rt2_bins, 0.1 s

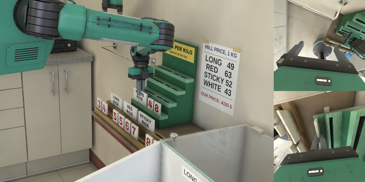R 628 -40 111, 0 -1 -100, 99 -17 0, 7. L 635 202 400, 0 0 -100, 0 -100 0, 110. Base. Camera -446 -1345 675, 60 74 -31, 78 -62 2

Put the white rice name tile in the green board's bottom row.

0 128 128 126 128 128 128 241 128 128 128 128 128 128 0 128 128 128
